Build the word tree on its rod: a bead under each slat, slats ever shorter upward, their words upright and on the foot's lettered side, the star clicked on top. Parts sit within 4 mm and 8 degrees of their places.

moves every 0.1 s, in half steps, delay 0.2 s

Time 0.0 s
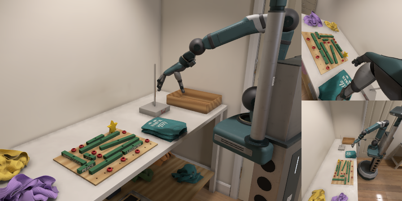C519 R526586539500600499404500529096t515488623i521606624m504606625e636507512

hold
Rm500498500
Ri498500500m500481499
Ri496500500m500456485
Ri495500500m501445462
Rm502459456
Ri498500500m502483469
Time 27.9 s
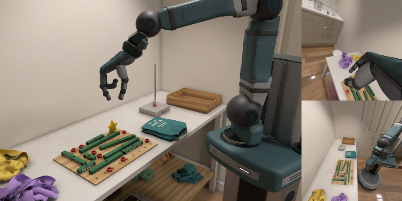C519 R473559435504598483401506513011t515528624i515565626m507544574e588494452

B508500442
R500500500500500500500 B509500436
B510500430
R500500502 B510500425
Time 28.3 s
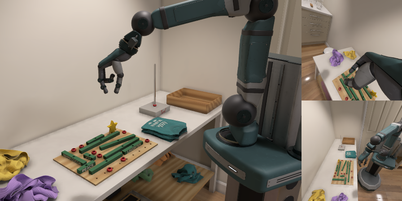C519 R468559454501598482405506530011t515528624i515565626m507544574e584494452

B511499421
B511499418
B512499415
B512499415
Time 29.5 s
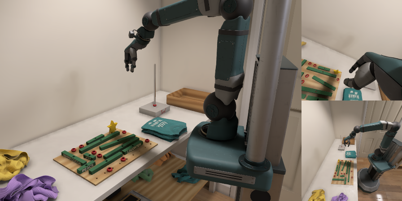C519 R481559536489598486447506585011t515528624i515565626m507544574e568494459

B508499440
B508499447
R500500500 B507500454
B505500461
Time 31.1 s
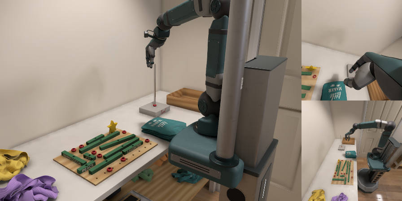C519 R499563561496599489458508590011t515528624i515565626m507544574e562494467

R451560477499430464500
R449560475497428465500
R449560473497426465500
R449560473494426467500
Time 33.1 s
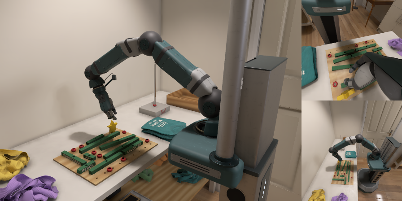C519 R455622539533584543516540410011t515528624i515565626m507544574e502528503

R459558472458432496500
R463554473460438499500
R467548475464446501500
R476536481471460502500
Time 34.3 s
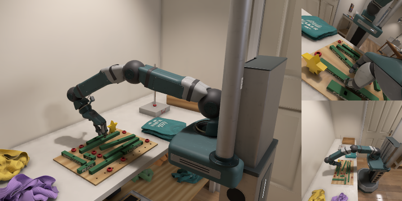C519 R441642529512598514579500439011t515528624i515565626m507544574e486556503

hold
R502506500
R502514502
R502520502
R502520500
R502520500
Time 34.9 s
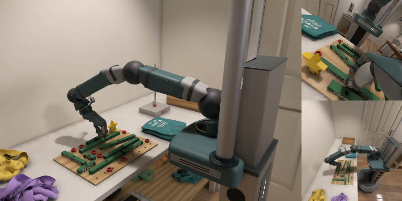C519 R442644529512598514579500439011t515528624i515565626m507544574e486557503

R500518500
R500514500
R500510500
hold
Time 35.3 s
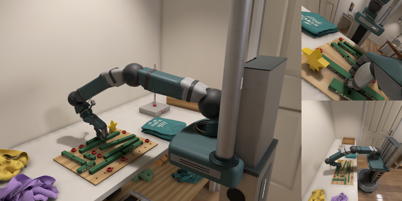C519 R442648529512598514579500439011t515528624i515565626m507544574e485560503

hold
hold
Rt500505500i501494500
hold
Rt500505500i501494500
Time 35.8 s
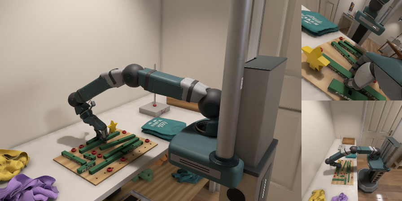C519 R442648529512598514579500439011t515528624i515565626m507544574e485560504

Rt500503499i500496499
Rt501507498i501492497m500500498
Rt501510497i502489496m500500497
Rt501511497m500500497
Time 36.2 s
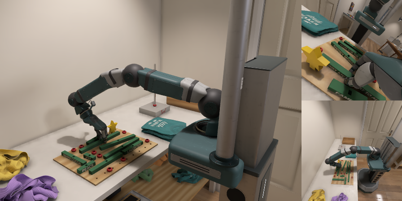C519 R442648529512598514579500439007t515530625i515561626m507544574e485560504

Rt501512497i502489497m500500497
Ri501489497m500500497
Rm500500497
hold
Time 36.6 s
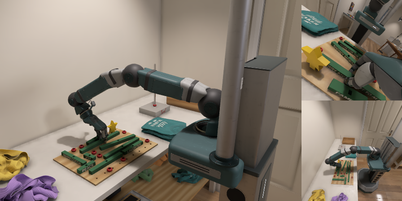C519 R442648529512598514579500439006t515531625i516561626m507544569e485560504

R500498500m500500497
R500486500
R500472500502502500500
R500458502508508503500m500500497
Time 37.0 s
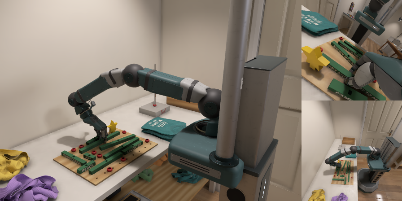C519 R442648529512598514579500439007t515531625i515561626m507544567e485560504

R497454504516516504500
R495456507527532506500
R492464511537546509500m500501499
R490470515541556511500
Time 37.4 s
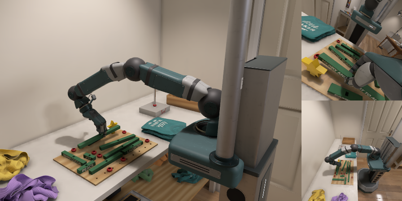C519 R441639531511596524571509430007t515531625i515561626m507544563e487551502

R488472517543562514500
R485476518538566515500
R485478520536568517500
R483480522532568518500
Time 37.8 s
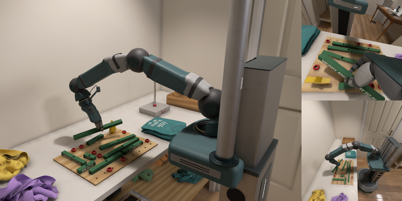C519 R439633534517588544539534415007t515531625i515561626m507545563e490544501

R483480524530570520500
R482484526526570520500
R480484528521572521500
R480488530519572523500
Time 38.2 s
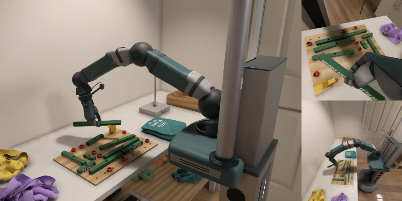C519 R436629539533580551484558420007t515531625i515561626m507545563e494537502

R482490530517572524500
R482494530513572524500
R481494534511572526500
R483500536508572527500
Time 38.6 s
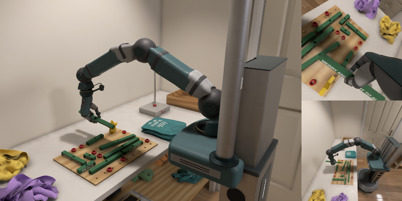C519 R432627545544580540438560449007t515531625i515561626m507545563e497534503

R485502536506572529500
R487508539504572531500
R489512541502572533500
R490518543499572534500
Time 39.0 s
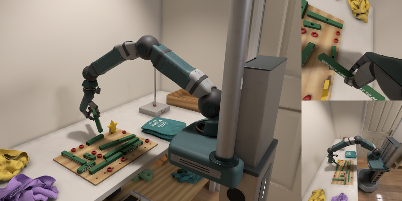C519 R428627552543588520411546492007t515531625i515561626m507545563e500531506

R494522544497570536500
R498528546497568538500
R500534546495566540500
R504540547493564539500
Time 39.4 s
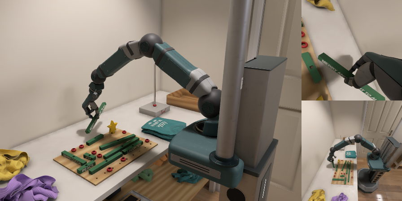C519 R426632561525597500411523538007t515531625i515561626m507545563e503530509

R508546547491562541500
R510546544491554537500
R512544534492542531500
R509540521495524520500
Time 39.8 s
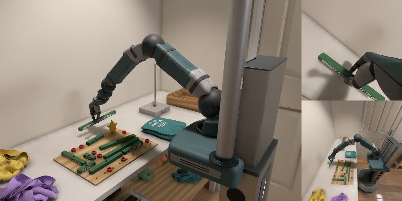C519 R426640569498599490429506570007t515531625i515561626m507545563e505531513

R505536509
R502530502
R502524500502498498500
R500514500505490495500
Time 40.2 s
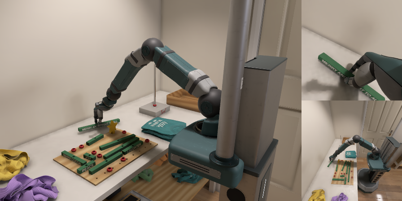C519 R427648572485598489440500580007t515531625i515561626m507545563e504535516

R498504500510480489500
R496500497514474486500
R497500496516470486500
R497500496516470486500
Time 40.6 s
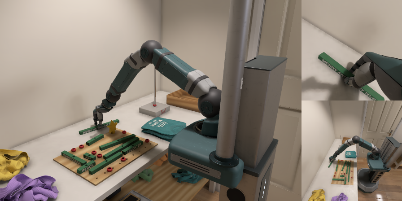C519 R427650572491599492433500574007t515531625i515561626m507545563e503538517

R498500498516470486500
R498500498518468486500
R499500496520468488500
R499500496520470488500
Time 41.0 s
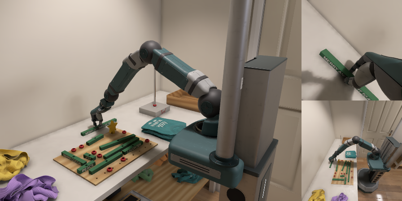C519 R426650572503600505417500555007t515531625i515561626m507545563e502538516

R499500496520470488500
R499500496521470491500
R499500494521470493500
R501502494523472493500
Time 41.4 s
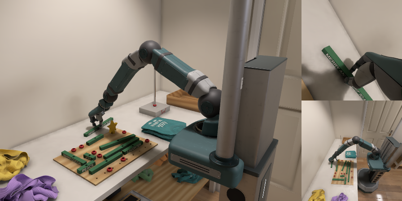C519 R426650572508597521407500536007t515531625i515561626m507545563e502538515

R501502496523472493500
R501500496525472495500
R503502494527474497500
R503502494529474498500
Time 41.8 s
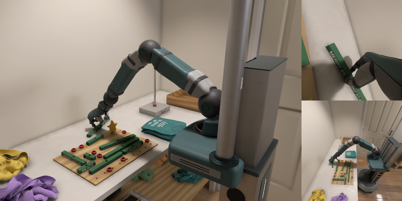C519 R426651571507593536402500518007t516531625i515561626m507545563e501537514

R503502496529476498500
R503502496528478500500
R503504496524482499500
R502502498516488500500
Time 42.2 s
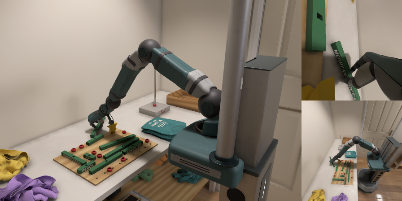C519 R426651571500584555400500500007t516531625i515561626m507545563e501536513

hold
R500500500
hold
hold
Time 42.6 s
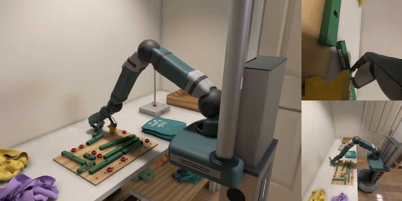C519 R426651571495578563400500492007t516531625i515561626m507545563e501537513

R500486500
R500470500
R504462503
R507462509500502502500
R517456522500506502500
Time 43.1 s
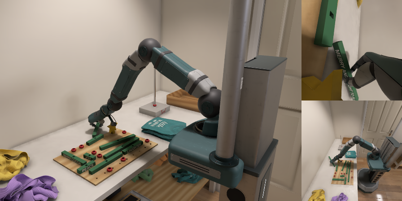C519 R426648571495578563400500492007t516531625i515561626m507545563e502535512

R528446536500510502500
R540434548500512502500
R547422553500514502500
R553416555498514500500
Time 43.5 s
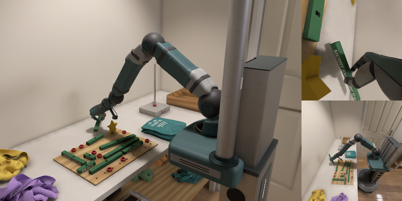C519 R431637576497578563400499497007t516531625i515561626m507545563e508526511

R555416556498514500500
R557416558498514498500
R561416559498514498500
R561416559498516498500
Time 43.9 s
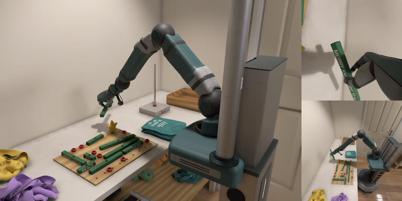C519 R440622586502578562400498506007t516531625i515561626m507545563e516519510

R563418557498516498500
R563418557498514498500
R567420557498516498500
R569422558496516497500
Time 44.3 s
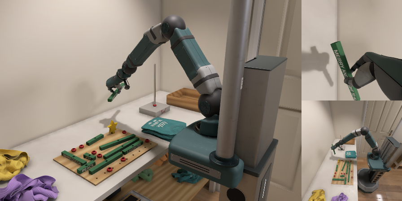C519 R454602598510579560402499518007t516531625i515561626m507545563e528511508

R571424558496516497500
R573428558496516497500
R577430559496518499500
R579434559496518499500
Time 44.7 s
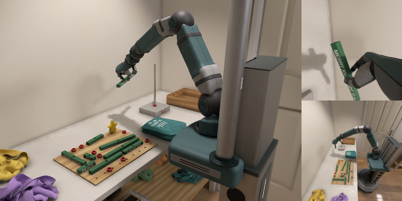C519 R468586610518581556404501528007t516531625i515561626m507545563e535507508

R581438557496518499500
R585444560496520501500
R589452560498522502500t499511496
R587466556497520504500
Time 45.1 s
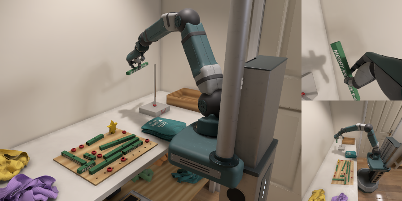C519 R485573621525582551409503541007t516531625i515561626m507545563e540507510

R580478549497520504500
R560490534497516504500
R541498524500510502500
R523500511t502511497
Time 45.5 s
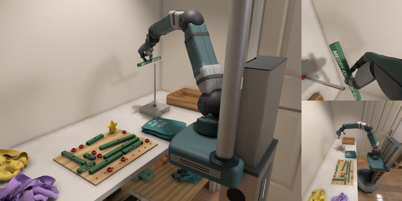C519 R501567631530584545416501554007t514531624i515561626m507545563e544508514

R509500505500502500500
hold
hold
hold
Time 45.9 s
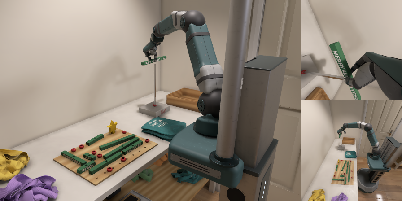C519 R505567633531585544417501556007t514531624i515561626m507545563e545508514

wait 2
R505496505500502500500
R513492512502504502500
R521494523502506502500
R526498530501508504500
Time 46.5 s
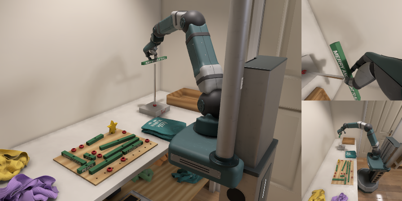C519 R506566634531585543418501557007t514531624i515561626m507545563e545509515

R530502534501510504500
R530504532503510504500
R529508528503510504500
R523512523
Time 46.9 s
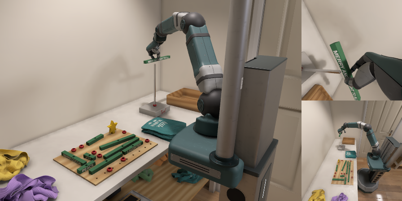C519 R510566639531585542421498562007t514531624i515561626m507545563e546510518

R512514514500504502500
R505516505
R502512500
R502510500
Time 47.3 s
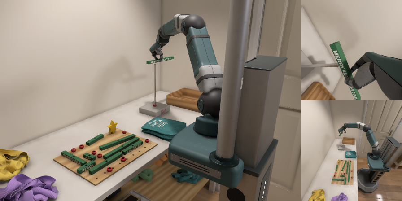C519 R515568644531585542424496565007t514531624i515561626m507545563e546513521

R502510502
R500512502
R500508500
R500502498t503511497
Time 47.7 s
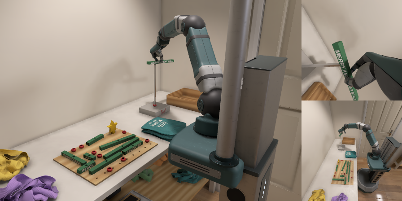C519 R515571644531585542425496566007t514531624i515561626m507545563e546513522

R497492494
R490482487500498500500
R479478477500496500500
R472480466500494500500
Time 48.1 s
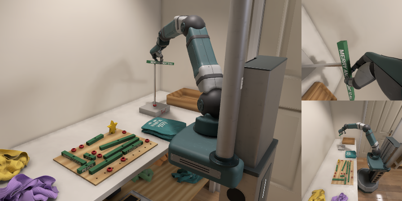C519 R515571644531586542425496565007t516531624i515561626m507545563e546512520

R469484462500492500500
R469488462500492500500
R474494470500494500500
R481500479500496500500
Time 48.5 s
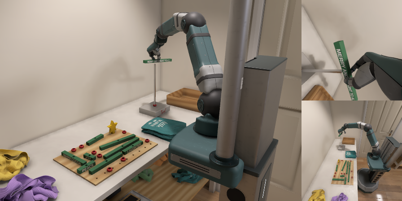C519 R510567638530585543422496562007t516531624i515561626m507545563e546509516

hold
R497500496t500511497
hold
hold
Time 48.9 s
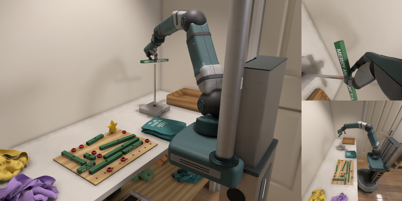C519 R506567633528585544420495560007t516531624i515561626m507545563e545507513

hold
R500504500501494494500
R498506500502488488500
R498508498501490490500
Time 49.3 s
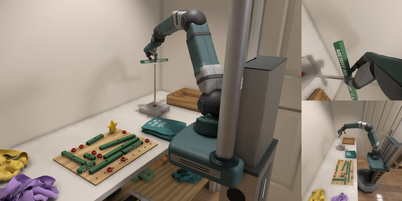C519 R506567633528585544420496560007t515531624i515561626m507545563e545507513

R500508500
R500508500
R500510500
R500510500
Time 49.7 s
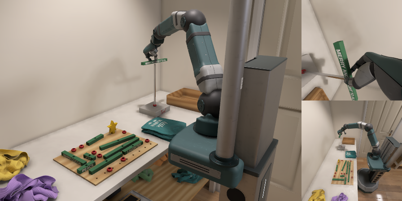C519 R505569633531583546417500555007t515531624i515561626m507545563e545508513

R500510500
R500510500
R500512498
R500514498
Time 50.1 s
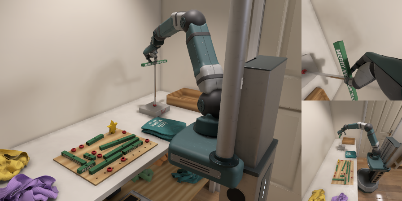C519 R505571633531583546417500555007t515531624i515561626m507545563e545508514

R500516500
R500516500
R500516500
hold
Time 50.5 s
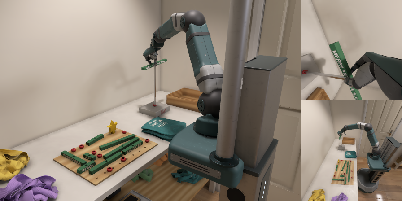C519 R505573633531583546417500555007t515531624i515561626m507545563e545508514

R500504498
hold
hold
hold
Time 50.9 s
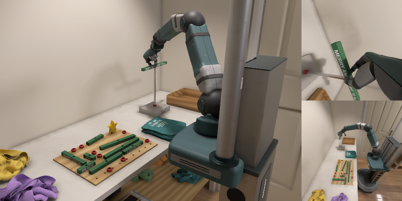C519 R505575633531583546417500555007t515531624i515561626m507545563e545508514

R500516500
R500536502
R500564502
R500586500
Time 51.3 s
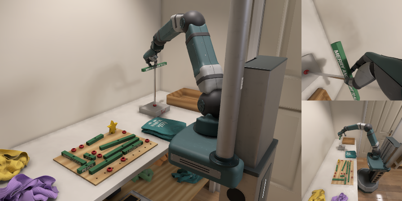C519 R505579633531583546417500555007t515531624i515561626m507545563e544509515

R500602500
R500612500
R500616500
R498616500
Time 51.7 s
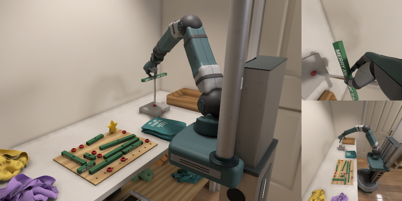C519 R505596633531583546417500555007t515531624i515561626m507545563e543512519

R498614500
R500610500
R500596500
R498580500
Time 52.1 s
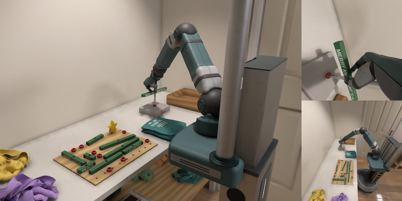C519 R505620633531583546417500556007t515531624i515561626m507545563e540521528

R498558500
R500540500
R500520498
hold
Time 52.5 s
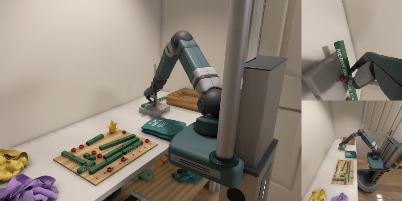C519 R505636633531583546417500555007t516531624i515561626m507545563e537529535

R498500500
hold
R500500500
Rt501510497
